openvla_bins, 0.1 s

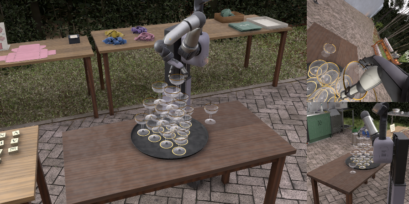R 139 -142 1680, 3 88 48, 95 12 -29, 81, tips 12 -10 103, 18 82 106, 3 83 105, -11 82 102. Base. Camera 1055, -3 -88 -48

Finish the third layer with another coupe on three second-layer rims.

128 128 128 128 128 128 208 128 128 128 128 128 128 128 128 128 128 128 128 128 128 128
